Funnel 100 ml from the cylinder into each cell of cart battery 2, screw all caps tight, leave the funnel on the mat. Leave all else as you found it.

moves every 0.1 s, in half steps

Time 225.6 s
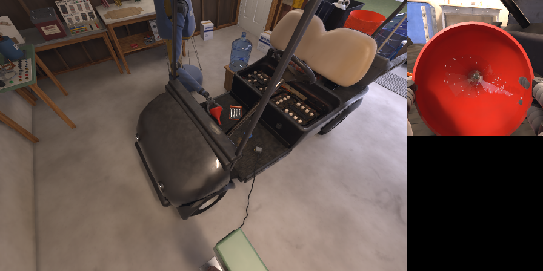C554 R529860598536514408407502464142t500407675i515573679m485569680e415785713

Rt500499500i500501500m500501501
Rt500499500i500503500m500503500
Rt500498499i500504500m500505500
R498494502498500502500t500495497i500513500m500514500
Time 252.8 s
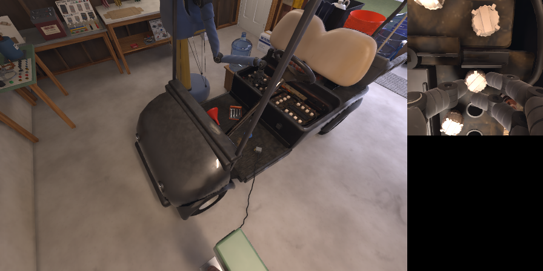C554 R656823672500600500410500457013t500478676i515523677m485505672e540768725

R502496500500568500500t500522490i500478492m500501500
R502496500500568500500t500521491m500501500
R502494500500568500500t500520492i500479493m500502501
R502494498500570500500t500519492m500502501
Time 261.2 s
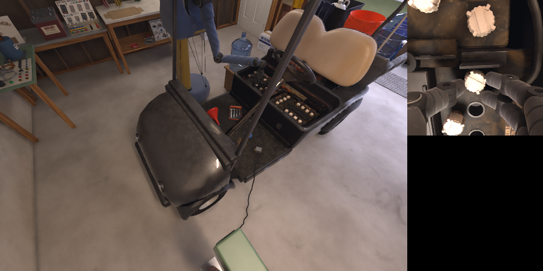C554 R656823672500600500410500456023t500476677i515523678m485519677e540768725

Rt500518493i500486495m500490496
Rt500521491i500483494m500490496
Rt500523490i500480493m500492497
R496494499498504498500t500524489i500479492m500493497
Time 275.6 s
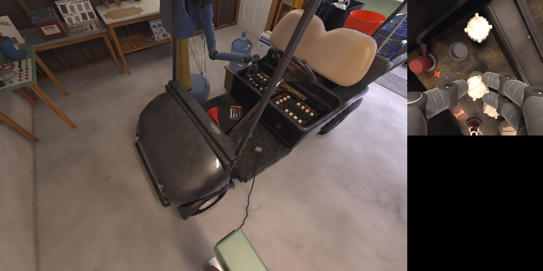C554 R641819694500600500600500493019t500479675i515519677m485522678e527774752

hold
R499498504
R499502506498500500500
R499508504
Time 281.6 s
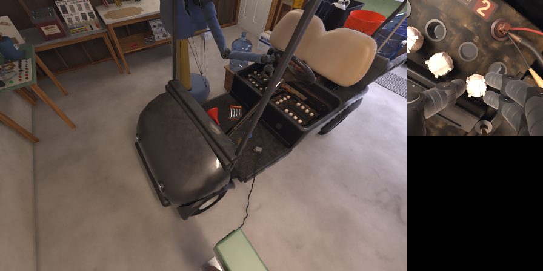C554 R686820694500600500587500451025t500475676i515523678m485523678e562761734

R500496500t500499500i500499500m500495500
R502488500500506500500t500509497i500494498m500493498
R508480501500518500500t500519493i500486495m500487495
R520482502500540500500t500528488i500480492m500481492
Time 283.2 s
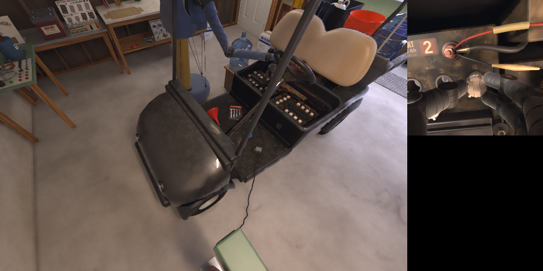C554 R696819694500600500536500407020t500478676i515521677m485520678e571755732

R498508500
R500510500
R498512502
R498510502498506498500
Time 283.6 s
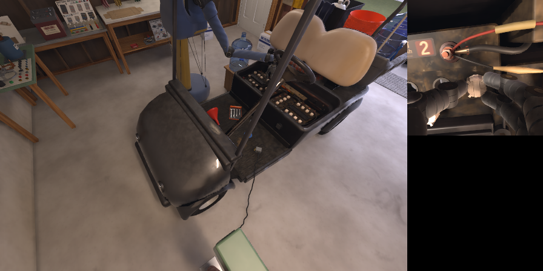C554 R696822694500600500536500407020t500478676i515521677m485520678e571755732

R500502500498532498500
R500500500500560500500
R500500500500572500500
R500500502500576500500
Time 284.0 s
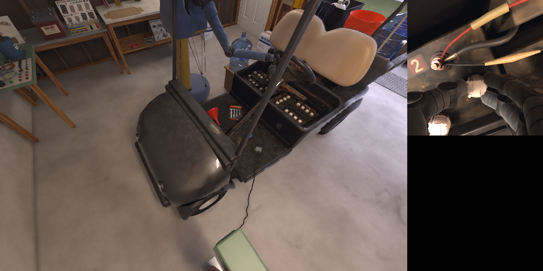C554 R696822694500600500498500400020t500478676i515520677m485520678e572754733

R500500500500576500500
R500500500500570500500e517490505
R500500500500542500500
R500498500500514500500
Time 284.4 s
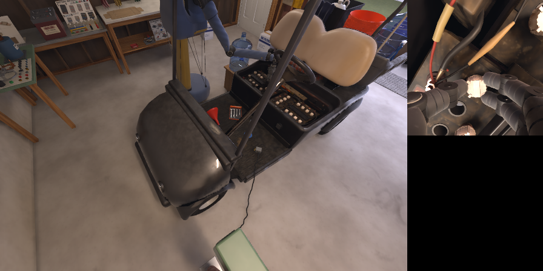C554 R697823694500600500453500412020t500478676i515520677m485520678e574753734

hold
hold
Rt500513495i500490497m500489496
Rt500499500i500499500m500499500
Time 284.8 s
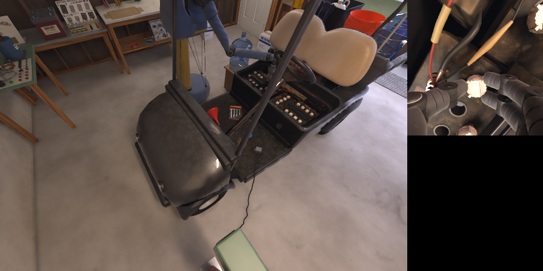C554 R697822694500600500452500412020t500478676i515521677m485520678e575753733

Rt500498500i500501500m500501500
Rt500497500i500502500m500502500
Rt500497500i500504500m500503500
Rt500495500i500505500m500506500
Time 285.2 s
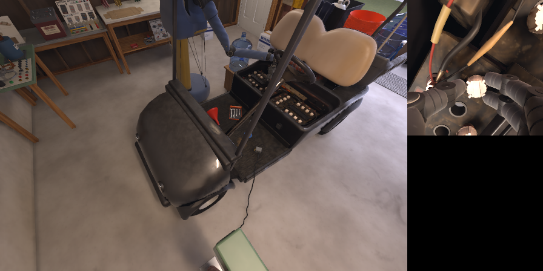C554 R697823694500600500452500412026t500474676i515523677m485523678e575753734

R498498502i500507500m500507500
Ri500507501m500506500
Ri500508501m500502500
Ri500508502
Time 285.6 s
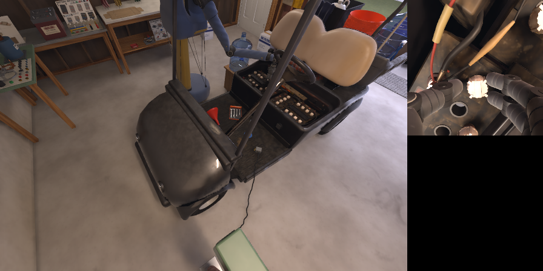C554 R697823695500600500452500412034t500470676i515525677m485530678e575753734

R498496500500482500500i500509502
R496496497500448500500
R496496497500424500500i500508502
R496496499500418498500
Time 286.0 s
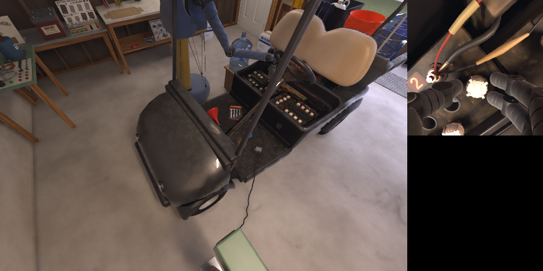C554 R697823694500600499484499401038t500470676i515532678m485529678e573754733

R496496499502416498500i500499500
R496496497502416500500i500495499m500502501
R498498498500436498500m500505502
R498498500500472498500m500507503
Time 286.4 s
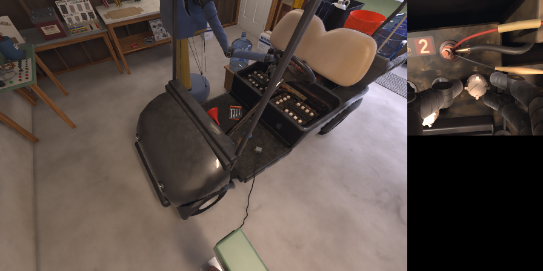C554 R696823694500600499541499409033t500470676i515530678m485521676e570756732

Rm500510504
Ri500499500m500512504
Rm500514504
R502498498500498498500t500504500i500495500m500506502
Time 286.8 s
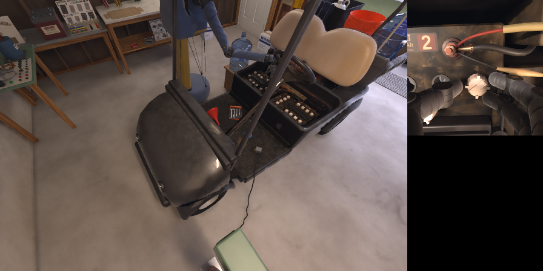C554 R696822694500600500543500410032t500470676i515529678m485521676e570756732

Rm500504502
R502498500i500495500
Rt500504501i500495500m500505502
Ri500495500
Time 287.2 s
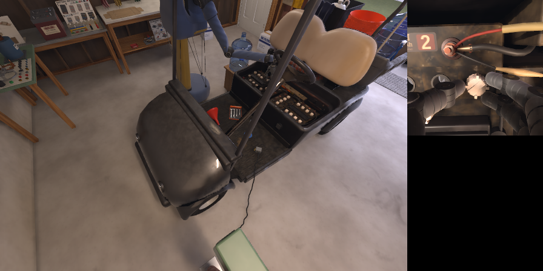C554 R696822694500600500544500410025t500475676i515524678m485520676e570756732

Rt500504500i500499500
Rt500504498i500496499m500500501
Rt500514494i500488496m500492498
Rt500523490i500481493m500485495
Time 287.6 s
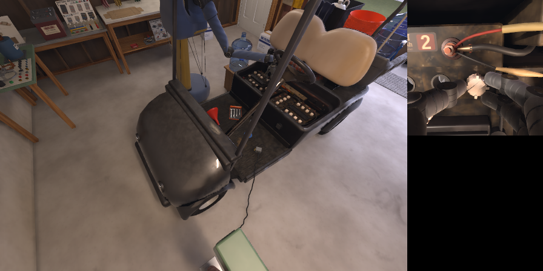C554 R696822694500600500544500410022t500477676i515522678m485520676e570756732

Rt500525489i500480492m500483494
Rt500526489i500480492m500482494
hold
R502496502500514500500
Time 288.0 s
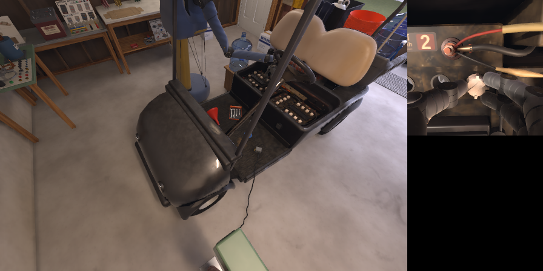C554 R696823694500600500544499410020t500478676i515521678m485519676e570756732

R502496502500538500500t500525489
R502496502500554498500
R504496503500558498500
R504496503500560500500
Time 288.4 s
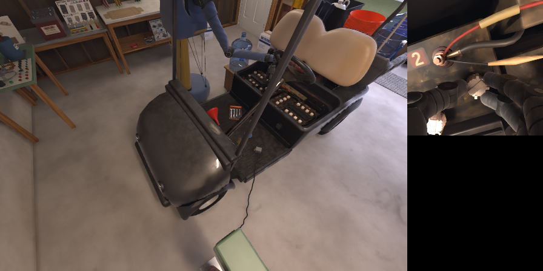C554 R696823694500600500510500401020t500478676i515521678m485519676e571755733

R504496501500560500500
R504496501500560498500
R504496501500560498500
R504496501500546500500
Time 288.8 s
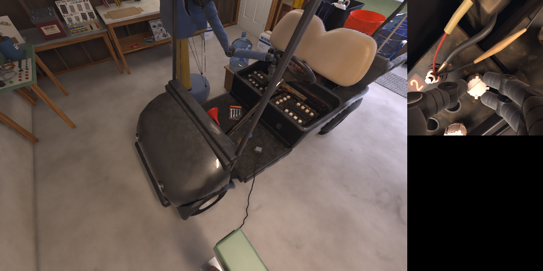C554 R696823694500600500466500406020t500478676i515521678m485520676e573754734

R502496500500524500500
Rm500480493
hold
hold
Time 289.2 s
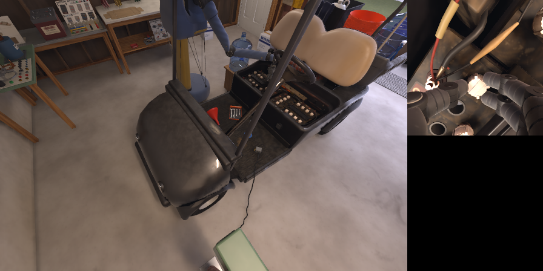C554 R696823694500600500459500409019t500479676i515521678m485520677e574753734

R502494498t500512496i500490497m500490497
Rt500501500i500499500m500499500
R502492500t500499500i500501500m500501500
R502490500t500498500i500503500m500502500
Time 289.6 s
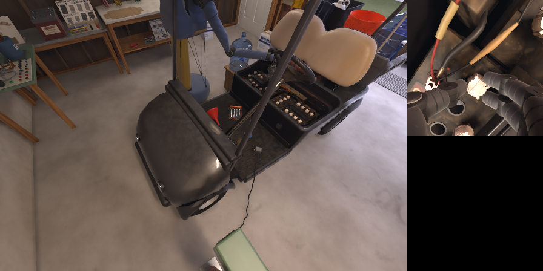C554 R697823694500600500458500409022t500477677i515522678m485522677e574753734

R500478500t500497500i500504500m500503500
R501464494500500500500t500492500i500508500m500508500
R511460476500484500500t500490500i500510500m500511500
R519468455500464500500i500508500m500508501
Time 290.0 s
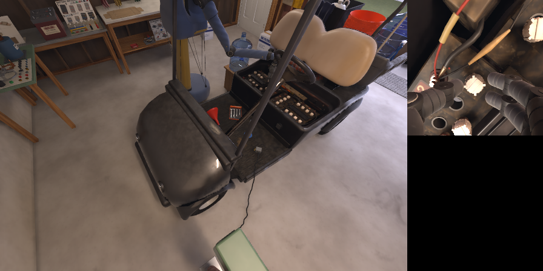C554 R698817692500600500462500407037t500470677i515529678m485529677e575752731

R529478434500450500500
R536484419500440498500
R533490421500440498500
R530492428500446498500
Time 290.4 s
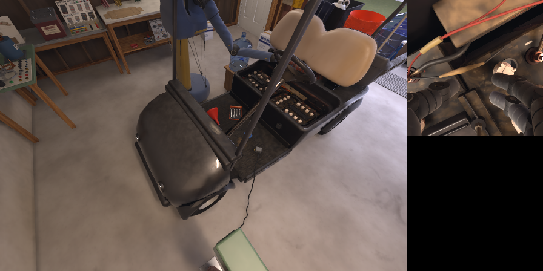C554 R705814676500600500504500400045t500466676i515534678m485533678e584744723

R521494445500458498500
R513494464498470498500
R505496483498484498500
hold
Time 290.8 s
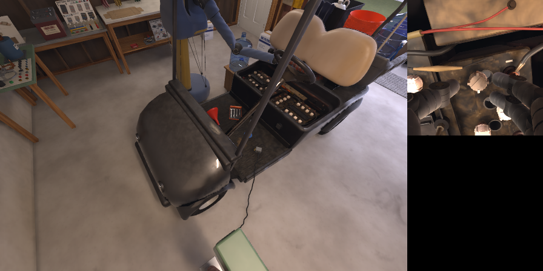C554 R709814667500600500528500404045t500466676i515534678m485533678e589738718

hold
hold
R496512499t500504500i500496500m500495500
R494526497t500505500i500495500
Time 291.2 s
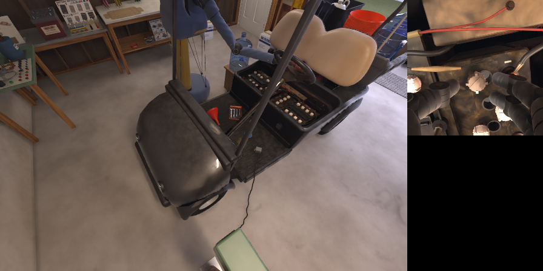C554 R709816666500600500528500404044t500466676i515533678m485532678e588739718

R496524499i500495500m500494500
R498514500t500505500i500495500m500495500
Rt500505500i500495500m500495500
Rt500505500i500495500m500495500
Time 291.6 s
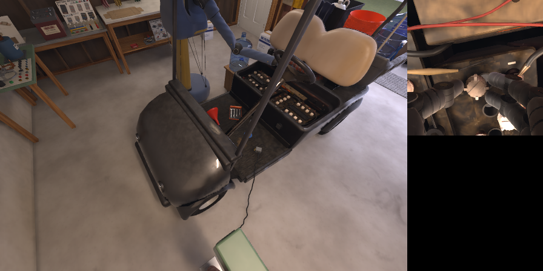C554 R709820666500600500528500404031t500473676i515527678m485526678e589738718

R498496502t500505500i500495500m500495500
Rt500505500i500495500m500495500
Rt500499500i500495500m500499500
R498494500500502500500t500499500i500495500
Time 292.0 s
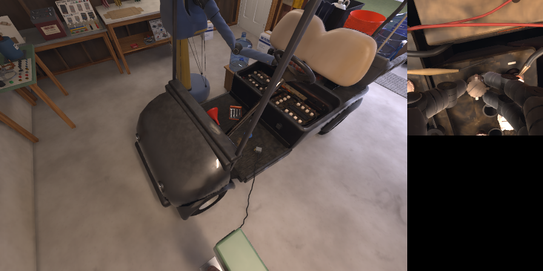C554 R709820666500600500528500404024t500476677i515522678m485523679e589738718

R498486498500512500500t500506498i500497499m500494498
R501480494500524500500t500517494i500491496m500488496
R504482489500546500500t500522492i500488495m500484495
R505490485500564500500t500521491i500486494m500483494e528470493
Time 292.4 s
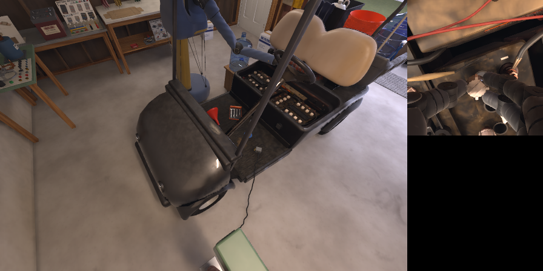C554 R710818665500600500507500400021t500478676i515520678m485522678e591736718

R504498489500556500500t500522491i500484494m500481493
R501502492500538500500t500524489i500481493m500479492
R501498496498520500500t500525488i500481492m500478491
hold
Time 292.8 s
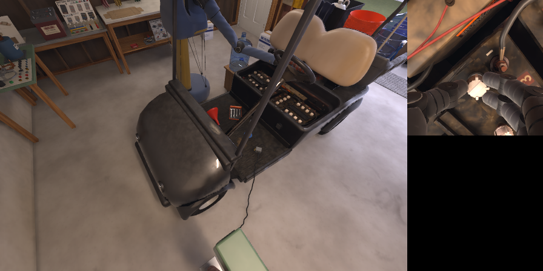C554 R711819662500600500476500403020t500478676i515520678m485522678e594733718

Rt500523490i500482493m500479492
Rt500517493i500487495m500484494
hold
R496500501
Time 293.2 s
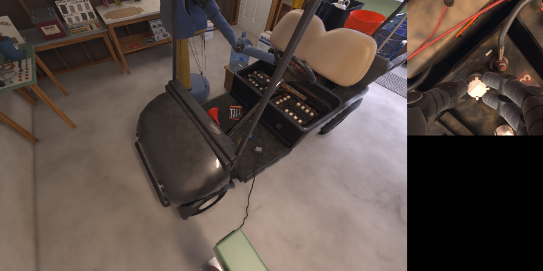C554 R711818662500600500476500403020t500478676i515520678m485522678e594734718

R496504501
R498508502
R498510502
R498510500
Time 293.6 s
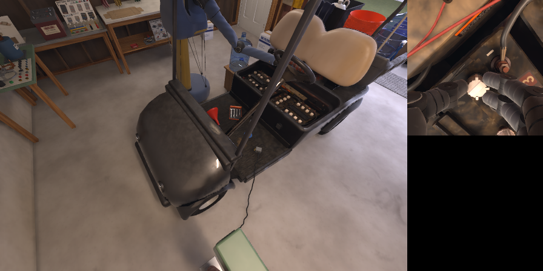C554 R711821663500600500476500403020t500478676i515520678m485522678e594733718

R498508500500504500500
R498502502500528500500t500519493i500485495m500483494
R498500502500554500500t500522491i500484494m500481493
R500500502500566500500t500524489i500482493m500479492
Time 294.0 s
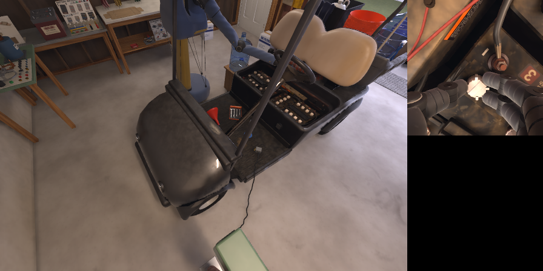C554 R711822662500600500456500410020t500478676i515520677m485521678e597731719

R498500502500568500500t500526489i500481493m500478492
R498500500500570500500
R498498500500570500500
R498498500498568500500e536458501
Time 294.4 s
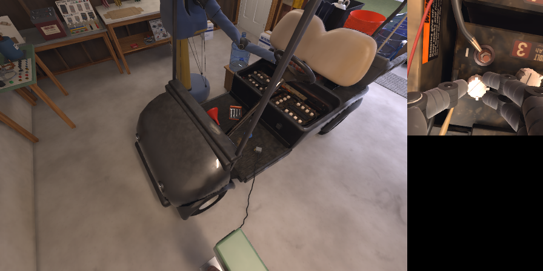C554 R711823662500600501417501445020t500478676i515520677m485521678e603725721

R500498500498568500500
R498498500500568500500e536452493
R498498500500568500500
R498498500498568500500
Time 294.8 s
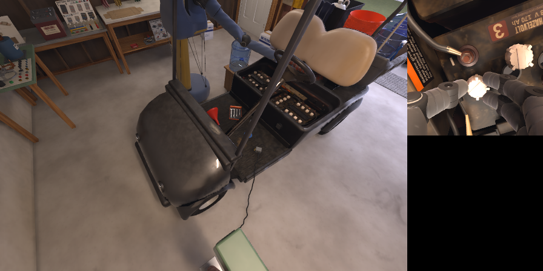C554 R711823662500600501400500493020t500479676i515520677m485522678e608718722

R498498500498568500500
R498498500500570500500e526450479
R498498498500566500500
R496498499498542500500
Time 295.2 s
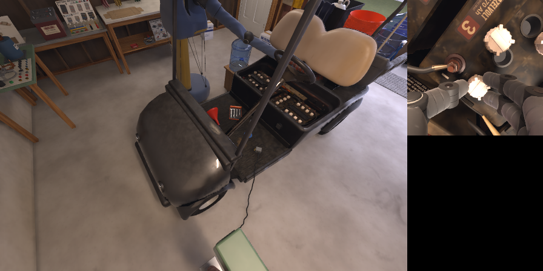C554 R711823661500600500409500542019t500480676i515520677m485524678e613710720

Rt500523489m500475490
hold
hold
R497496504t500512496i500491497m500486496
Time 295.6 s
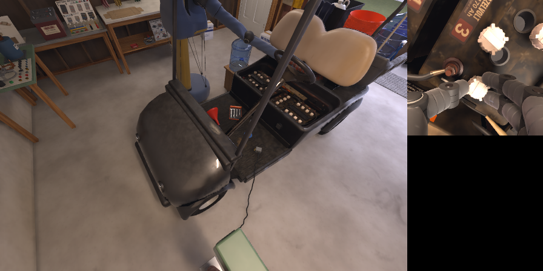C554 R711823661500600500412500547019t500480676i515519677m485524678e614709720

R497494504t500501500i500499500m500500501
Rt500499500i500501500m500501500
R499494504t500497500i500503500m500502500
R497492504t500496500i500504500m500503500
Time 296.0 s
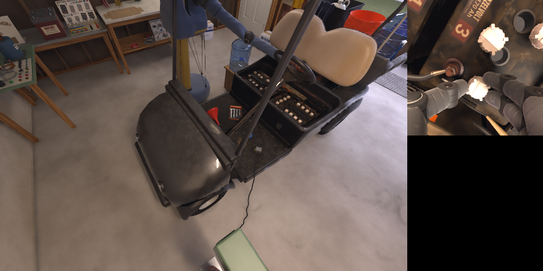C554 R711823661500600500412500547023t500478676i515521678m485527679e614709720

Rt500492500i500509500m500506500
R497492504t500489500i500514500m500510499
R497488504i500514500m500507499
R495476503i500507500m500502499
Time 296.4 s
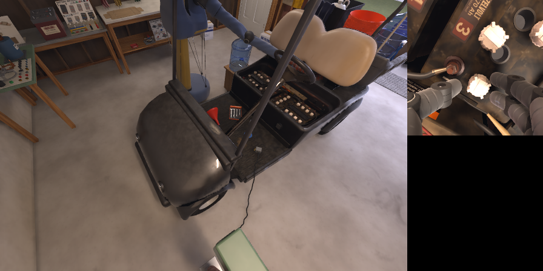C554 R712822661500600500412500548044t500467676i515533678m485535678e614709721

R492466500500496500500i500501500m500499500
R482466499500472500500i500498500
R471472494500444500500i500498500e471546501
R461482491500422502500e453564491
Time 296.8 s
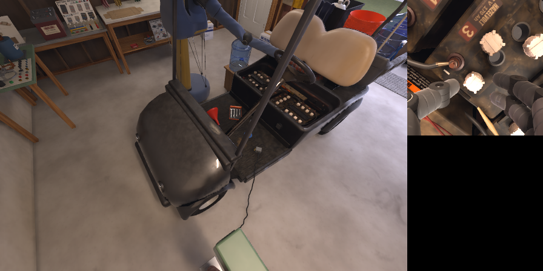C554 R709816661501600500404501528046t500466676i515534678m485534678e610717724

R456490487500410502500
R452494487502406500500
R452494487502406500500
R454494487502406500500
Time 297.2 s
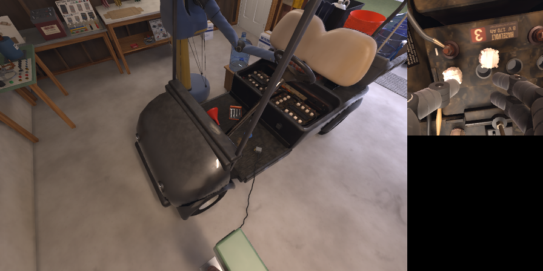C554 R699814659500600499409500458046t500466676i515534678m485534678e593735721

R456496487502408500500
R454496487502408500500
R454496487500408500500
R457498490500410500500
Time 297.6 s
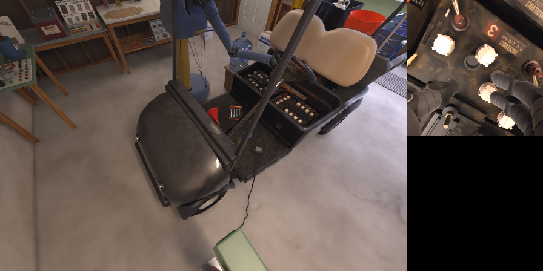C554 R690814656500600499459499409046t500466676i515534678m485534678e578747716

R461498491502418500500
R471496492502438498500
R478498496502458498500
R488498498500478500500
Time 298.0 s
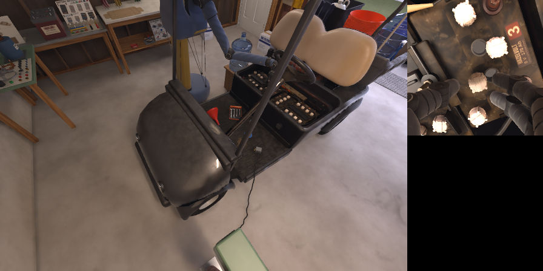C554 R684814655500600500508500400046t500466676i515534678m485534678e569752716

R494496497500494500500
R498496500
hold
hold
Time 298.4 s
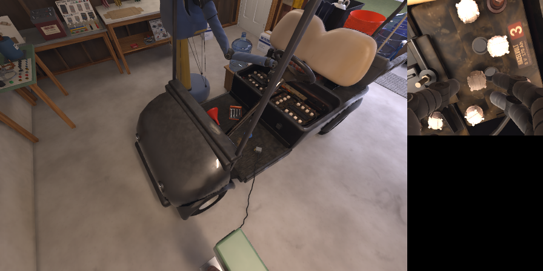C554 R683814654500600500511500401046t500466676i515534678m485534678e569752716

hold
R498512500t500504500i500495500m500495500
R498526500
R498524502m500495500
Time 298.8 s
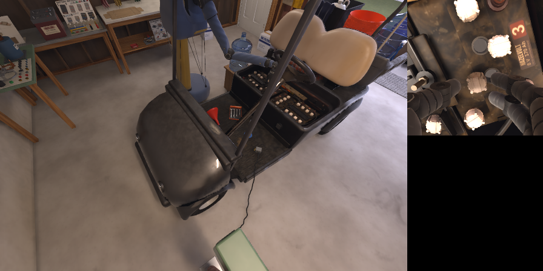C554 R683818654500600500511500401040t500468676i515531678m485531678e570752717

R498514500t500504500i500495500m500495500
R498504500m500495500
Rt500504500i500496500m500495500
Rt500504500i500496500m500495500
